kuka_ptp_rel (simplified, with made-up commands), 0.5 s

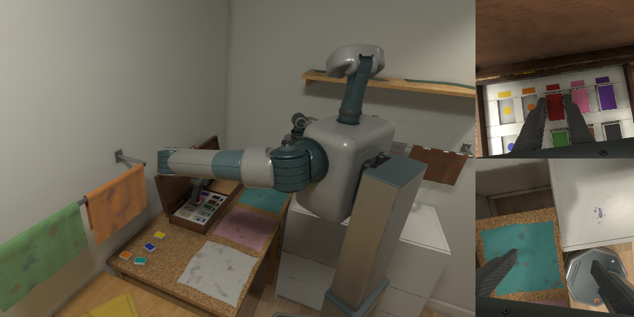R joints 42 59 -42 122 72 -105 -47, 484 -359 215, 0 0 -100, -99 -14 0, 128. L joints 77 23 -106 83 64 -68 95, 699 145 82, 23 11 -97, 43 -90 0, 29. Torso joints 882. Base. Camera -318 782 910, 66 -60 -44, -65 -75 4

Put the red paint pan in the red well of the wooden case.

L: PTP_REL {A1 -0.17, A2 -0.02, A3 -0.01, A4 -0.22, A5 -0.08, A6 0.15, A7 -0.11}
L: GRIP(26.7)
